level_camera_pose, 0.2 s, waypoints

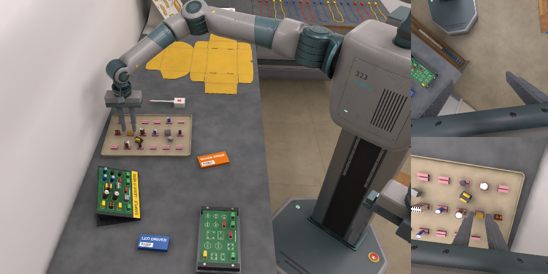R -296 947 1066, 0 100 0, -100 0 0, 29. L 349 630 338, 0 100 0, 73 0 -69, 128. Base. Camera 992, 0 68 73, 100 -1 0
R426737516500600500400500500029 L587657335500600500573500431128 B500500500

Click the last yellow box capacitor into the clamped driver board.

R426740516500600500400500500029
